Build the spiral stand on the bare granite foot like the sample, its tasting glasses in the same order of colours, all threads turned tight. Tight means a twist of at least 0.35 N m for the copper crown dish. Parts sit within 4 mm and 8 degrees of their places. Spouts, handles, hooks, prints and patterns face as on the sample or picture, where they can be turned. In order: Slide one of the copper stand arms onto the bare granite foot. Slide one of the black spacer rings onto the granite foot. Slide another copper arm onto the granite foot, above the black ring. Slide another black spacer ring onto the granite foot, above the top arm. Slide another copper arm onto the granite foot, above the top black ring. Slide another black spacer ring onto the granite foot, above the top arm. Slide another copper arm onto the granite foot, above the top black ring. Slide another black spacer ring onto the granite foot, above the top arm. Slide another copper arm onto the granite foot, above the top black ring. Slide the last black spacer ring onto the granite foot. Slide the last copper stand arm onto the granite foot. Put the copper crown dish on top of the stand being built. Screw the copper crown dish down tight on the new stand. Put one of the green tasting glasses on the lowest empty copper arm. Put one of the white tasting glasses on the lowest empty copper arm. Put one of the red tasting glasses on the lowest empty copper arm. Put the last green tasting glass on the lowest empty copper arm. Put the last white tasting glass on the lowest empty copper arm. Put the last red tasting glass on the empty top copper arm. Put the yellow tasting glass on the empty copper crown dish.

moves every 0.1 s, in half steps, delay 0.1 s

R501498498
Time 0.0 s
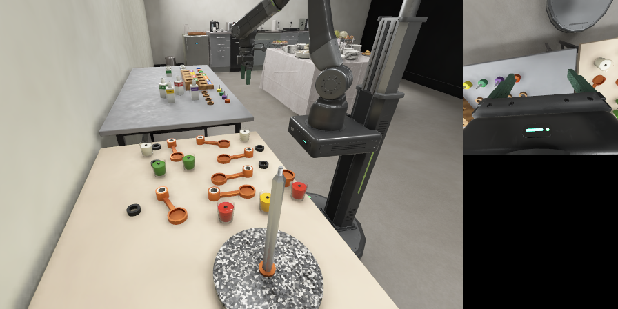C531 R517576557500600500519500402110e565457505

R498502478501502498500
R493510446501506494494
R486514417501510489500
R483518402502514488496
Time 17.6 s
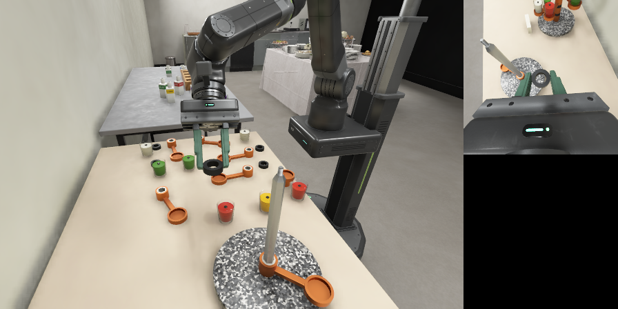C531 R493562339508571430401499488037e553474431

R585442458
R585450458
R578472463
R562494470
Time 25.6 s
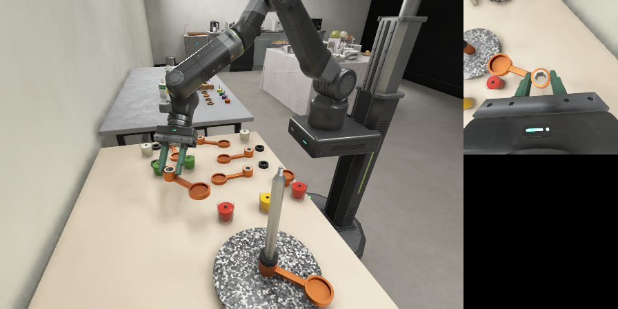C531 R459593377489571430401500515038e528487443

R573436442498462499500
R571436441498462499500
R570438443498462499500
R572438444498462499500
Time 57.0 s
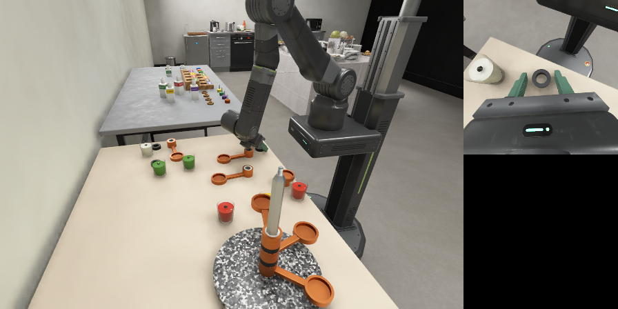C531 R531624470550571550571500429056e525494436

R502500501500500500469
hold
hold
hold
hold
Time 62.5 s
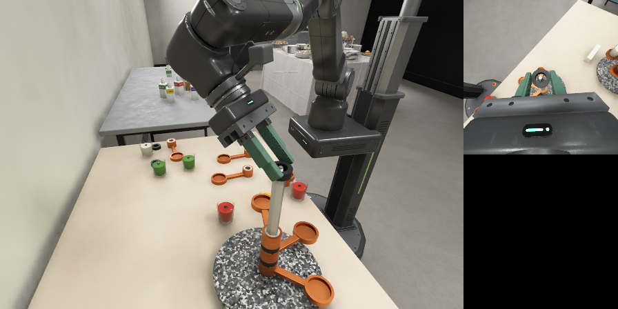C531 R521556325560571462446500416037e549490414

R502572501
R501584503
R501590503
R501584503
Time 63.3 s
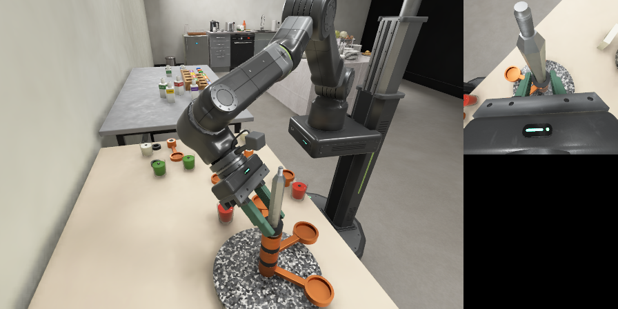C531 R521587325560571462446500416037e544501407

R502504501
hold
hold
hold
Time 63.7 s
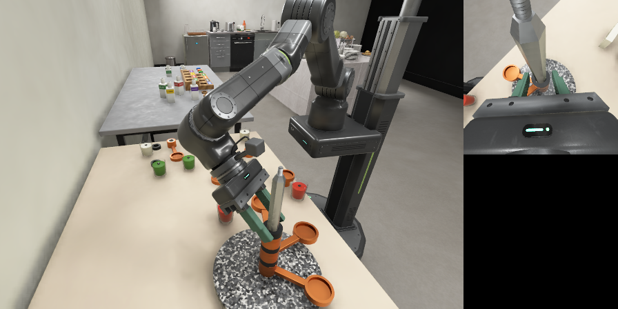C531 R521589325560571462446501416050e544503407

R501496503
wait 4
R501496503
hold
hold
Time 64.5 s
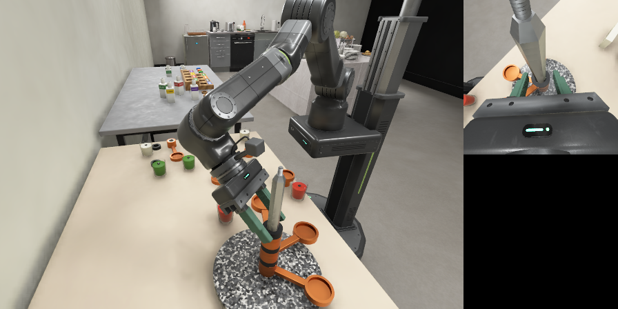C531 R521589325560571462446501416050e544503407

hold
R482476515
R466456534
R467464564
R480488590500502500500
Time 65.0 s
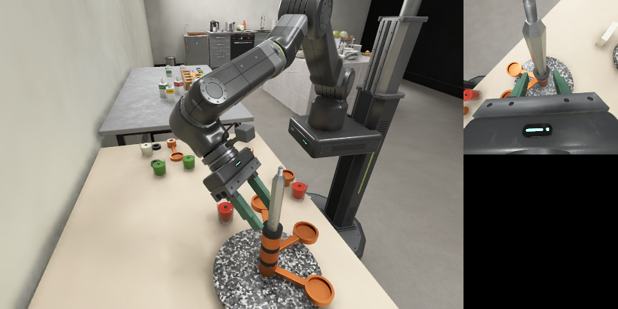C531 R516583330560571462446500416050e543500410

R491508604
R499520606500500500503
R503526607500500500500
R505526608
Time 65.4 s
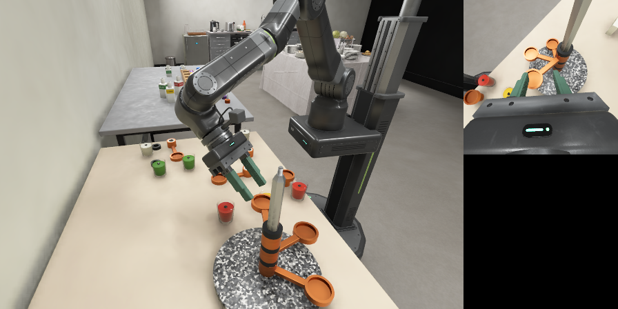C531 R514586352559570461445500416050e541491420

R505526608
R504526605500502500505
R503524607
R505526608
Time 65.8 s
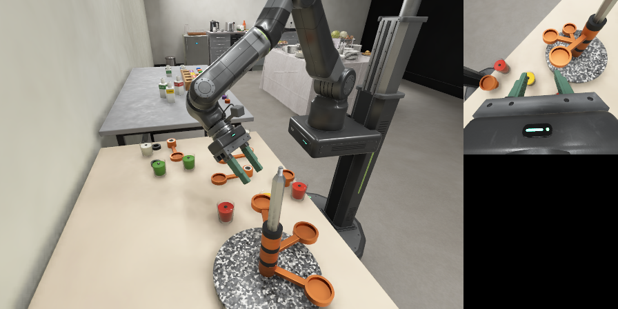C531 R515592374559570460444500417055e539485430

R505526608502500501500
R504526605
R504526605
R503526607500500500503
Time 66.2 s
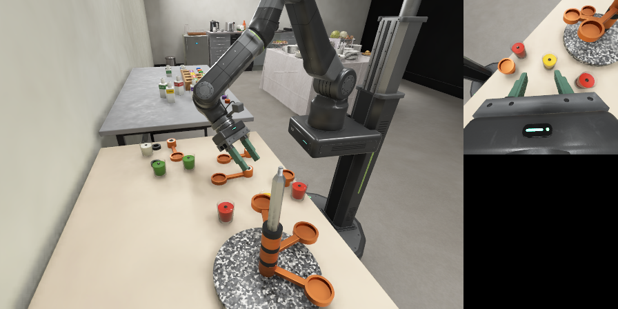C531 R515598397558570460443500418055e535482439

R502532604500502500500
R503540595
R503548570502500501500
R503552540
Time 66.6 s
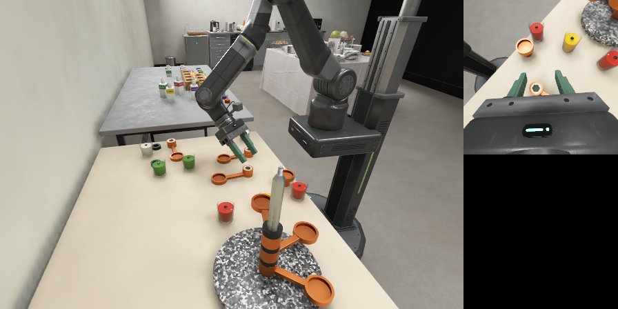C531 R515606418558570459442499418058e529482449

R502534517
hold
R502498501
hold
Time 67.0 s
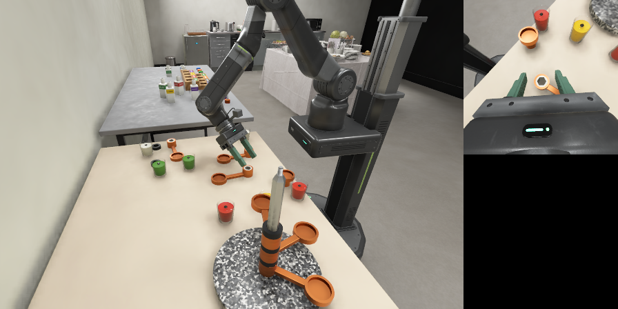C531 R516612422558571459443500418058e524487450

hold
hold
R500500500
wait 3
R503524499
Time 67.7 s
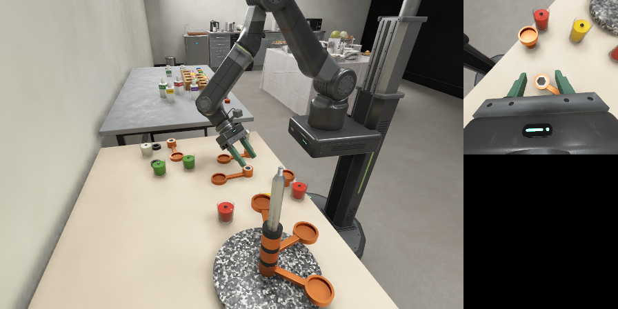C531 R516612421558571459443500418058e524487450

R503548499
R502552501
R502538501500502500500
R502520501
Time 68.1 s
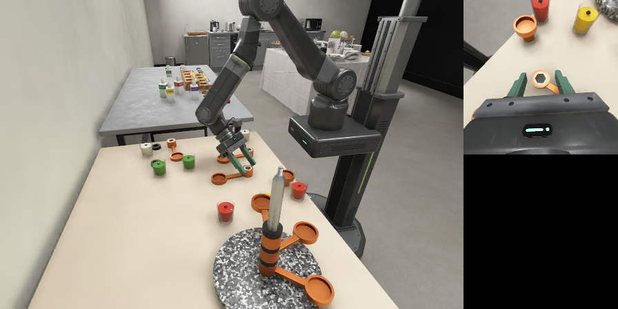C531 R516621421558571459443500418058e520492448

hold
hold
R502498501500500500467
hold
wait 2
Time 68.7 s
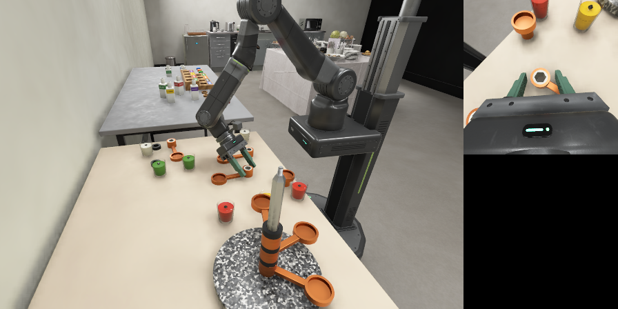C531 R516623421558571459442500419058e519494447

hold
hold
hold
hold
R502466501
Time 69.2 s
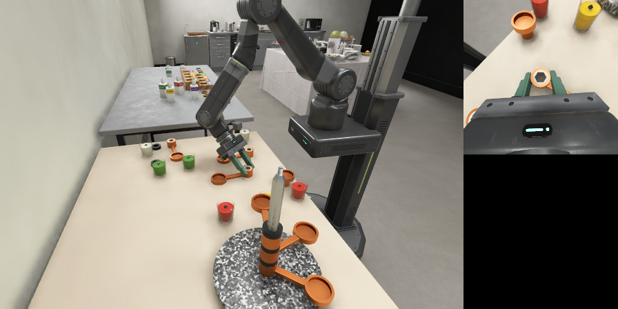C531 R516623421558571459442500419038e519494447

R501434498
R503412486499506502500
R503408470500514500500
R503416445500518500500
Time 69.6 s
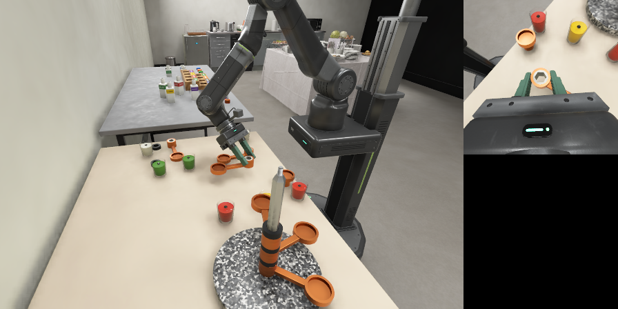C531 R516609419556571457439500421038e525486449

R505430425500520500500
R504438413498520499500
R504438413497522501500
R504438413497522501500
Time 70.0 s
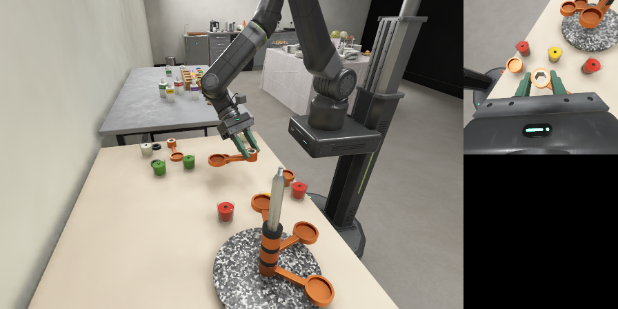C531 R516594403550571450428501430038e537476448

R504436413499522502500
R504438413500520500500
R506438414500520500500
R504438413497520501500
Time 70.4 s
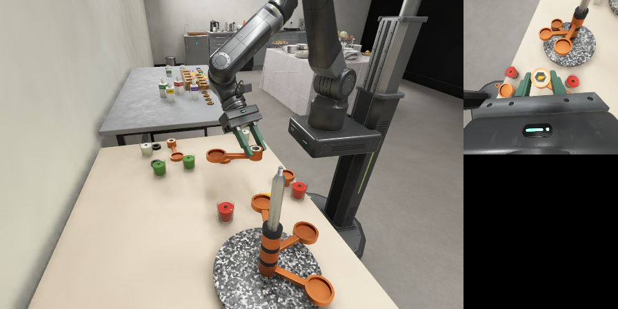C531 R517581383541571443418501442038e548469445

R504438413497522501500
R503438415499522502500
R505438416499522502500
R505438416499520502500
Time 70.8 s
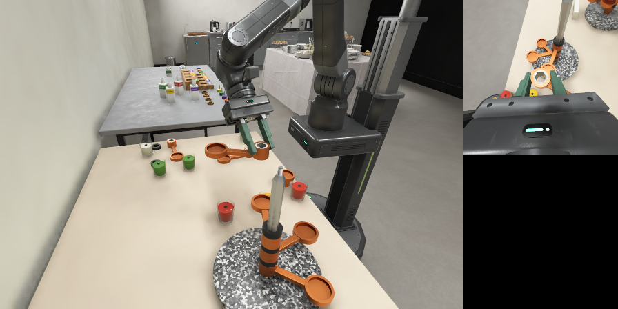C531 R518568364531571437410500456038e557465443

R503438415499520502500
R504436413499522502500
R506438414497522501500
R506440414498522499500
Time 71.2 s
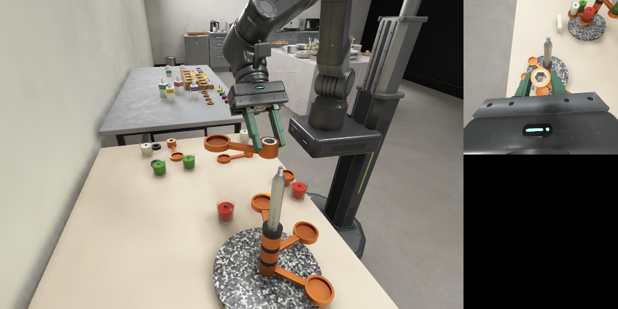C531 R519555345521571433404500471038e565464440

R503448415500520500500
R504472422499518502500
R504494438497516501500
R502502467497510501500
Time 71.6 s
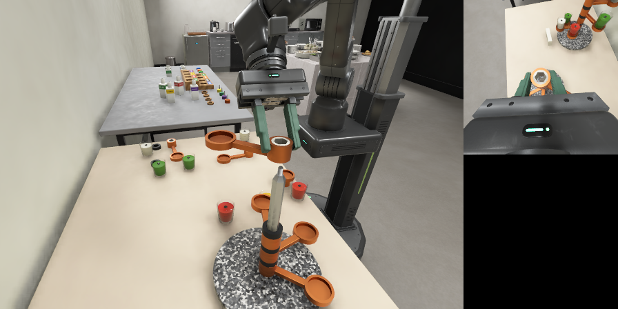C531 R520547327511571430401500484038e569465434

R502498492
hold
hold
hold
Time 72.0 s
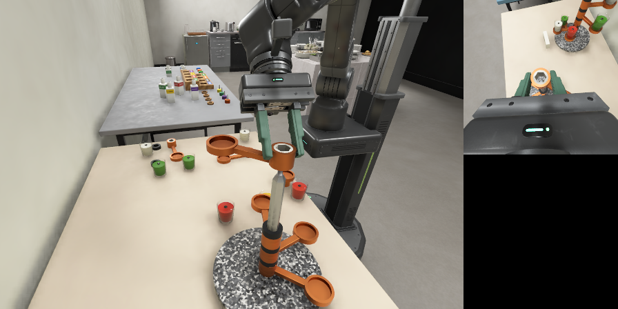C531 R520548324509570429401500487038e569467431

hold
hold
R502498505
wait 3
R503516504
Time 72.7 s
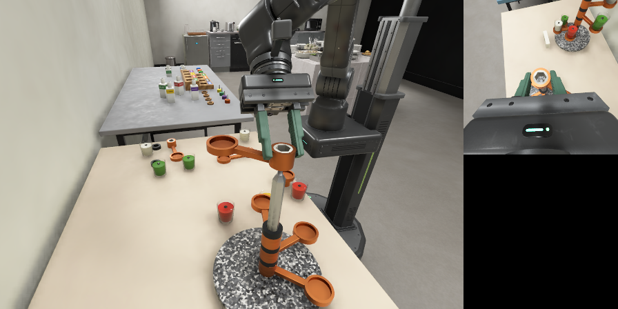C531 R520548325509570430401500487038e569466431

R503536504
R501548503
R501554503
R503572504
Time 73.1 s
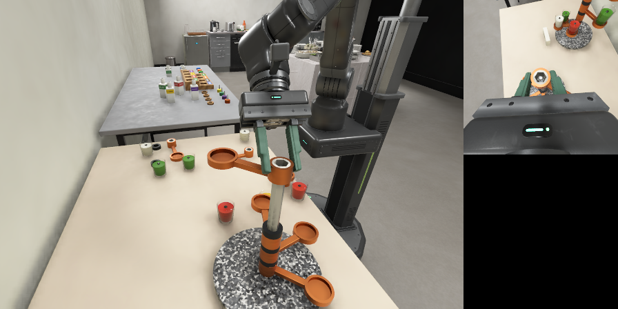C531 R520556325509570429401500487038e568468429

R501590503
R501596503502500501500
R500590504
R503566504
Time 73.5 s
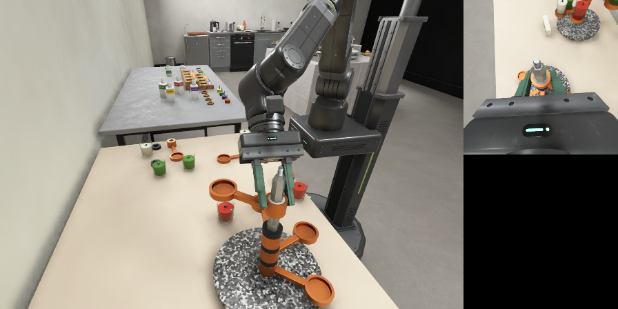C531 R520576324509571430401500487038e563474423

R503540504500500500512
R503516504
hold
hold
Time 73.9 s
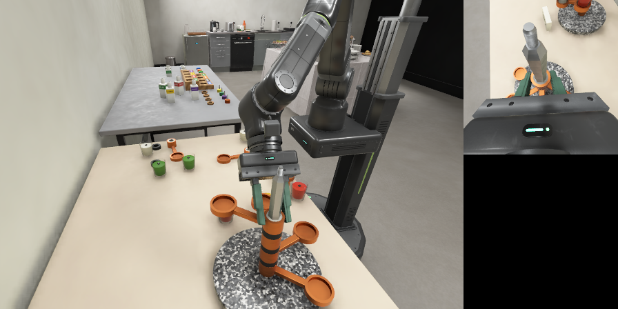C531 R520584325509571430401500487038e560479419

hold
hold
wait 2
R497474526
R492452552500502500500
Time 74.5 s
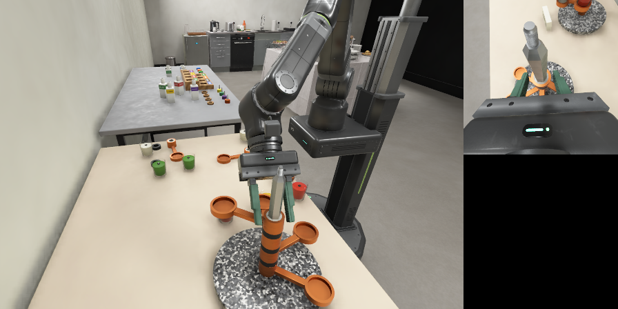C531 R520584325509571430401500487050e560479419

R479446575502504501500
R464460587506506501500
R448480590506508501500
R439498590506508501500
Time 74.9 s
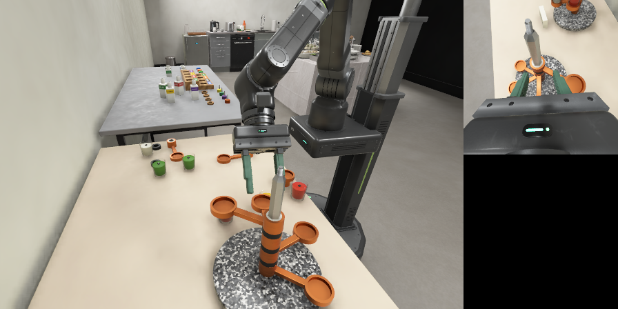C531 R515574339507572431401500490050e562470430

R432514586507506499500
R430522582507506499500
R428526581504506500500
R428528581504506500503
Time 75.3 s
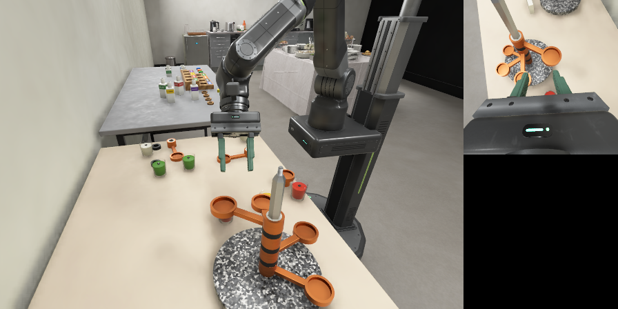C531 R501577357503575434400500495050e555469437

R429530580506506501500
R430530578506508501500
R429530580506508501500
R428530581506506501500
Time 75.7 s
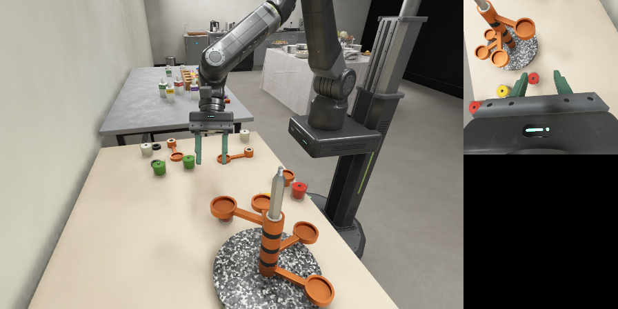C531 R485583374500578437400500500053e546472442

R429530580504506500500
R428530577504506500500
R427530579506508501500
R429530580506506501500
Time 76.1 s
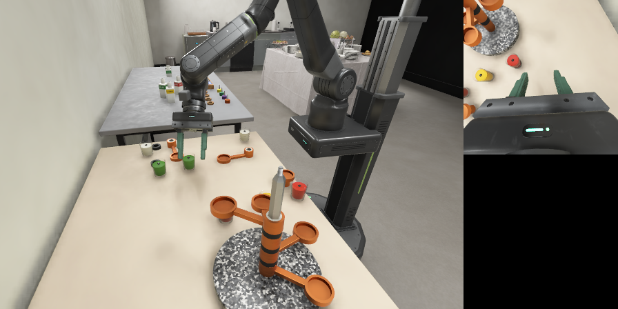C531 R469590391497580440400500505053e535478447

R430530578504506500500
R430530578505508498500
R427530579507508499500
R429530580506506501503
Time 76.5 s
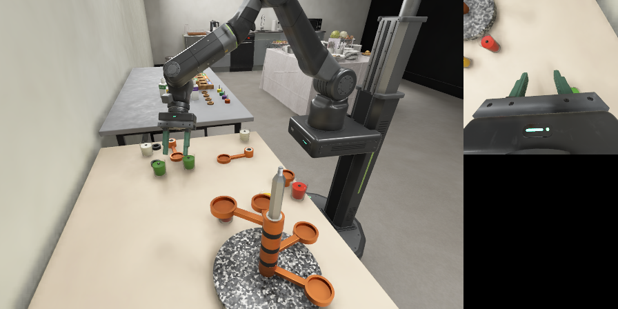C531 R453597408495582443400500510053e525485453

R430530578504506500500
R430530578504506500500
R429536575506508501500
R435542569506508501500
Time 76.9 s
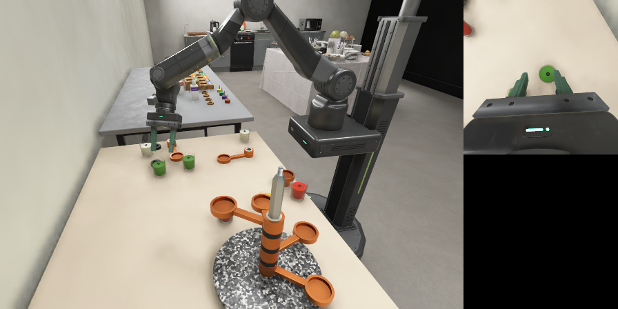C531 R438604425493585447401500514053e514494460

R454550550504506500500
R474554531504504500500
R491534513
R498510504502502501500
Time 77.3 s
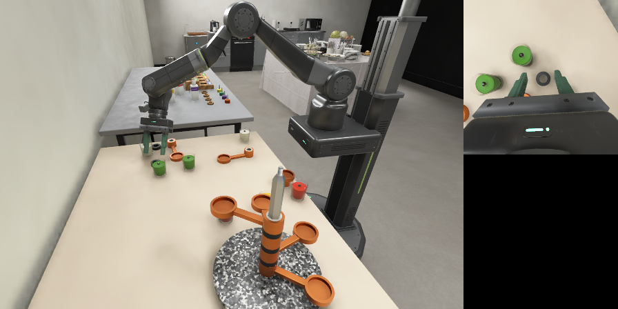C531 R427615436491586451402500518056e506506465

hold
hold
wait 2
R503498499
R504498497
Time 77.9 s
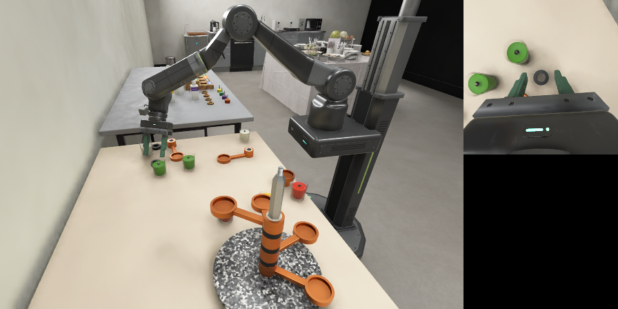C531 R426616436490587451402500519056e506507465

hold
hold
hold
R500520500
R500540500
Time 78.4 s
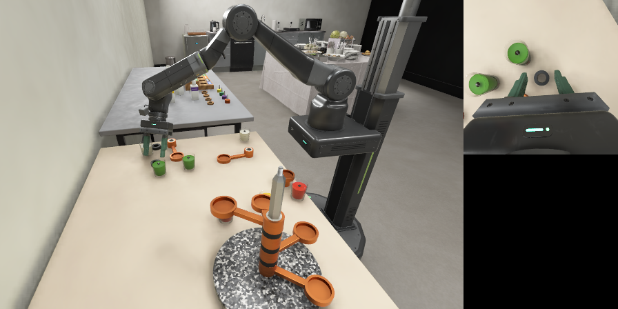C531 R426616436490587451402499519056e506506464

R502544501
R502530501
R503514499
hold
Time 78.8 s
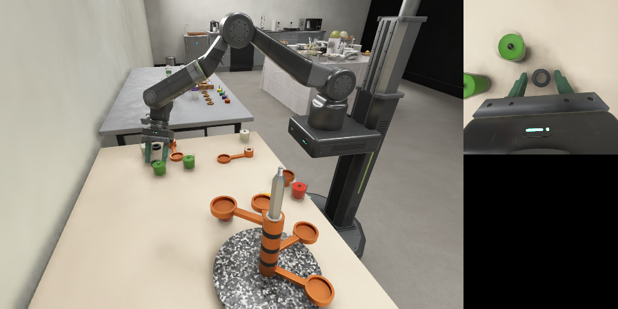C531 R427625436490587451402500519056e503512464

R500498500
R502498501500500500469
hold
hold
hold
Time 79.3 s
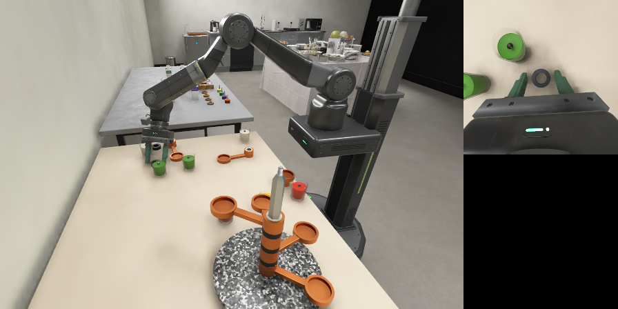C531 R426625436490587451402500519056e503512464

hold
hold
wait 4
R500464500
R503428499
